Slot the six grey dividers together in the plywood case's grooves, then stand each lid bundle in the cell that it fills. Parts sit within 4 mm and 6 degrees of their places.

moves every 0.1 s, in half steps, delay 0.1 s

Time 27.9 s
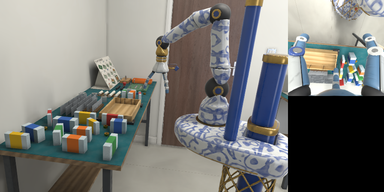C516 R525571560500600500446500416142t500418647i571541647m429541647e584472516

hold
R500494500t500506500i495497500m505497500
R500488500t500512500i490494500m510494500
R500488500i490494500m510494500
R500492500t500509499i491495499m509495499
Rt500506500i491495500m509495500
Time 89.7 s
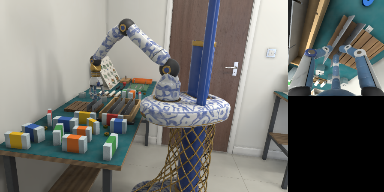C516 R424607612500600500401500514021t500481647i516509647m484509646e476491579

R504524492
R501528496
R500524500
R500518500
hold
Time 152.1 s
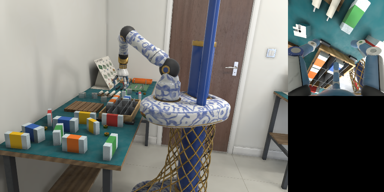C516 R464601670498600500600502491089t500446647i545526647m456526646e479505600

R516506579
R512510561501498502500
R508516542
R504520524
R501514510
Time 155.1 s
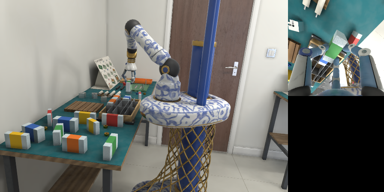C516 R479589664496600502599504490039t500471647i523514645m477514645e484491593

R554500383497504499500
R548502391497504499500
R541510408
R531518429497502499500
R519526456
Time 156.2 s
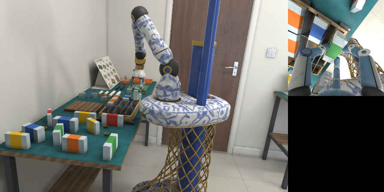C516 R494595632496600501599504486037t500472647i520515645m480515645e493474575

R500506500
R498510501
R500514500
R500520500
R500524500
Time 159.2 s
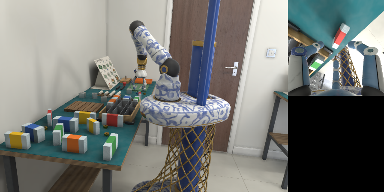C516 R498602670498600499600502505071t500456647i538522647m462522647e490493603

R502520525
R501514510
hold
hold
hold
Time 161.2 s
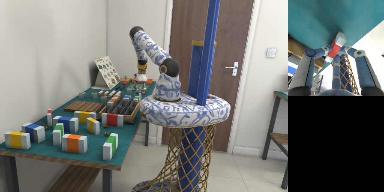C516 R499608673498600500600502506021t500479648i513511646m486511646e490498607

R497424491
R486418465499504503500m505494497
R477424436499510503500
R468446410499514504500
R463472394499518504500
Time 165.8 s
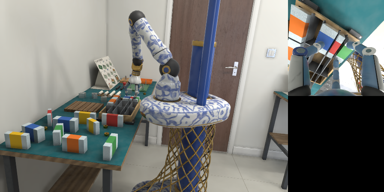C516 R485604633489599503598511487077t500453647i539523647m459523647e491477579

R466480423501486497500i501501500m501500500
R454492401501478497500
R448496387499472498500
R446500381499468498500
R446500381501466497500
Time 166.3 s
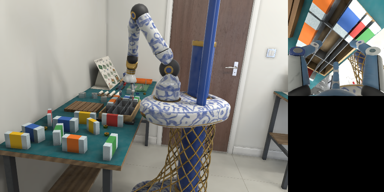C516 R474600609490600502599510505081t500452647i542525647m458525646e494470562

R446500381501464497500
R446500381501462496500
R444500382499462496500
R444500382499462496500
R444498382499462496500
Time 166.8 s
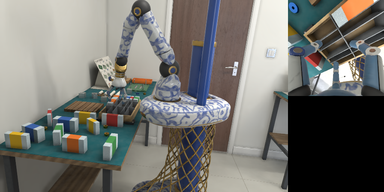C516 R462600580493600501594506534081t500452647i542525647m458525646e495469547

R446498381499462496500
R444500382499464498500
R444500382499468498500
R448500389499472496500
R453500398497476499500
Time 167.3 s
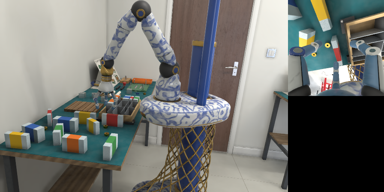C516 R447600546497600500576502565081t500452647i542525647m458525646e495474526

R459504415497482499500
R466510431497488499500
R478518454498492501500
R487522475
R495516491
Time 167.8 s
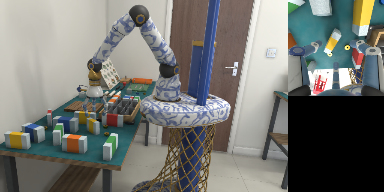C516 R439603527499600499567502574081t500452647i542525647m458525646e492480518

R497506499500500500500
hold
hold
R502508499500502500500t500503500i498498500m502498500
R502518499t500508500i493496500m507496500
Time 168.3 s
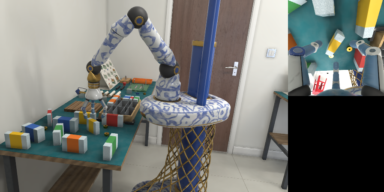C516 R438605526499600499567502574081t500452647i542524647m458524646e491480518

R500526500500502500500t500512500i490494500m510494500
R500530500t500512500i490494500m510494500
R500526500t500512500i490494500m510494500
R500518500t500513500i489494500m510494500
Rt500513500i489494500m510494500
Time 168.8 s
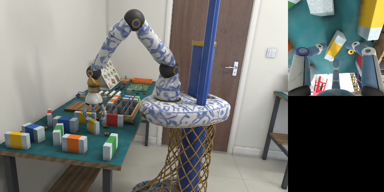C516 R438611526499600499568501573055t500466647i531518647m469518646e488484517

Rt500511500i489494500m510494500
Rt500503500i495497500m509495500
Rt500503498i498497498m502498498
Rt500507496i495495496m504496496
R500498500t500511495i493494495m505495496
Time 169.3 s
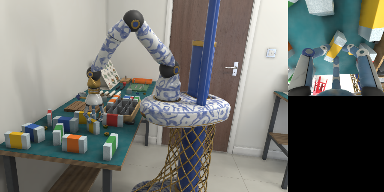C516 R438612526499600499568502573034t500474647i521513647m479513647e487484517

R500480500t500510496i494494497
R500460500t500510497i495493498m505494498
R501436504t500509497
R504420513500502500500m504493498
R513420544500508500500
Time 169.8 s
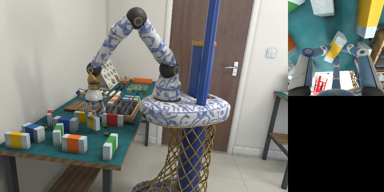C516 R438604527499600499568502573032t500476647i519513646m480513645e492480518

R520430580500516500500
R529454606500522500500i493494497m506495498
R533474618500526500500
R533490624500530500500
R534498626502534499500
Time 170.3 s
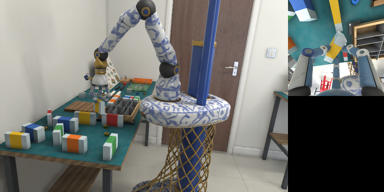C516 R445589551497600498580504560030t500475647i518513646m481513645e501469532

R534500626502536499500
R533500624502538499500
R533500624500540500500
R534500626501538502500
R533500624503538501500
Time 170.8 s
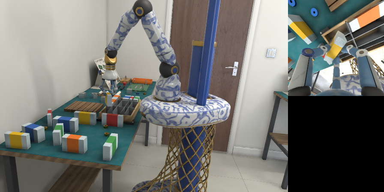C516 R452589580497600499594504533029t500475647i517513646m482513645e496469542

R533498624502538499500
R533498624500536500500
R533500624501532502500
R532500616503528501500
R528500604503524501500
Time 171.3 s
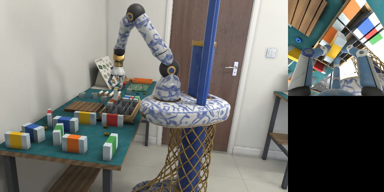C516 R461589616495600500600505499029t500475647i517513646m482513645e486475560

R523502589502518499500
R520506571500512500500
R515512550501508502500
R508514531
R503510514
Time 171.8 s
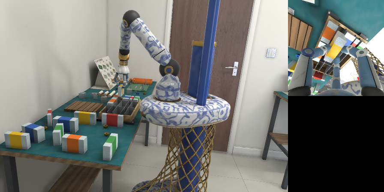C516 R466591636495600500599505486029t500475647i517513646m482513645e482481571

R499504504502500499500
hold
hold
R499500498501500497500
R499504498
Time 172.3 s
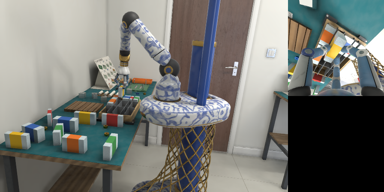C516 R466592637495600501599505486029t500475647i517513646m482513645e481482571

R497512499501498497500
R500518500
R500520500
R500522500
R500524500
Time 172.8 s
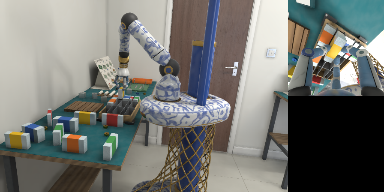C516 R466596637497600502599503486029t500475647i517513646m482513645e479484572

R500526500
R500528500
R500532500
R500532500
R500528500
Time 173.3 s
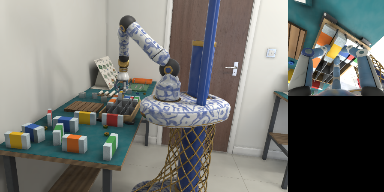C516 R466603637497600501599503486029t500475647i517513646m482513645e477487575

R500518500
R500510500
hold
hold
hold
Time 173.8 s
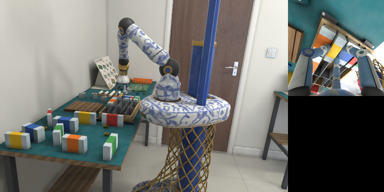C516 R465607637497600502599504486029t500475647i517513646m482513645e476489577

R502500499t500507498i497495498m503496498
Rt500502499i499498499m501499499
R502498499t500499500i501500500m499500500
R499492498t500499500i501501500m499501500
R495478491500498500500t500499500i502501500m498501500
R487466479500496500500t500498500i502501500m497501500
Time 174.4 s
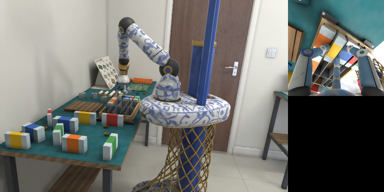C516 R466606637497600502599504486032t500473647i518514646m481514645e476489576

R473468456499488498500t500495499i506503500m494502500
R458480432499480498500t500490500i512505501m489505501
R445492411500470500500t500486500i516507501m485507501
R437498399498464501500t500483500i518508501m482509501
R431500394497456499500t500482499i518509500m482509500
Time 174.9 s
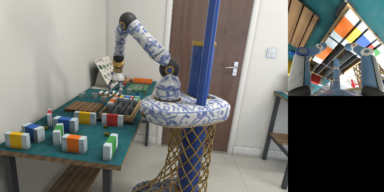C516 R454601617496600501600504508064t500459647i534521647m466521646e478482562

R433500394499452498500t500482500i518509500m482509501
R433500394500450500500t500487500i513507500m487507500
R432500392500448500500t500492500
R430500392500446500500
R430500392497444499500
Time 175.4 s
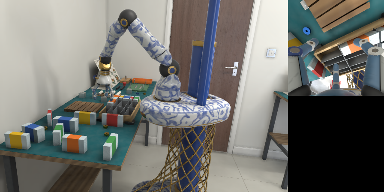C516 R439601592497600500588502547102t500440647i551530647m449530647e479481549

R431500394497444499500
R431500394498444501500
R432500392500446500500
R432500392500448500500
R430500392498450501500
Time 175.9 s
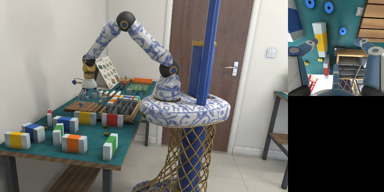C516 R419601560499600499551501586104t500440647i551530647m448530647e477486535

R431500394498454501500
R437500401498462501500
R442500410498468501500
R452504425498476501500
R461510439501482502500
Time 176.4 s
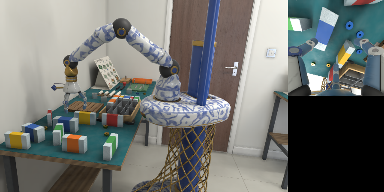C516 R404601535500600498519502598104t500440647i551530647m448530647e472495527

R473516458501490502500
R486520477498494501500
R495514491498498501500
hold
R500500500
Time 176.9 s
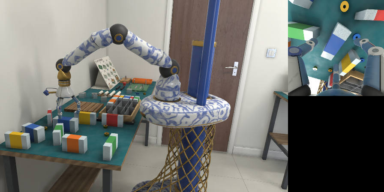C516 R400605529500600498514502599104t500440647i552530647m448530647e470500525

hold
Rt500505500i499499500m502498500
R501508502t500511500i494496500m507496500
R501516502t500514500i491494500m510494500
R501526502t500509500i490494500m511494500
R500530500i490494500m511494500
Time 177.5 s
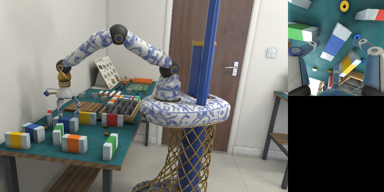C516 R400606529500600498514502599090t500449647i547527647m453527647e469500525

R500526500t500502500i490494500m510494500
R500518500t500507500i489494500m510494500
Rt500512500i489494500m510494500
Rt500512500i495497500m504497500
Rt500507500i495497500m504497500
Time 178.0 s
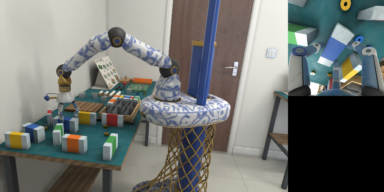C516 R400612529500600498514502599058t500461647i531518647m469518647e468503525

Rt500502499i496497499m503497499
Rt500505498i492494497m508494497
R500496500t500509497i488492495m512492495
R500480500m510493496
R501458502t500512497i492493497m507493498
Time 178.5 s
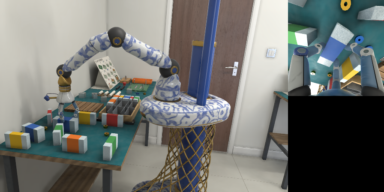C516 R400612529500600498514502599052t500461647i527517646m473517645e468503525

R506432504t500511498i493493498m507494499
R513414513500502500500m506494498
R536416539500516500500
R562430566500530500500
R583454584500544500500
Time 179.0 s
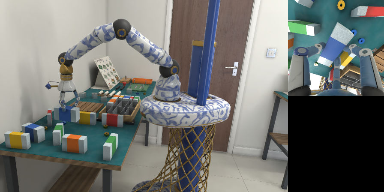C516 R405593535499600498521502598047t500461647i523516645m477516645e478488528

R592476592499552498500
R593492595499560498500
R594498597499566498500
R596500597501568497500
R596500599501570497500
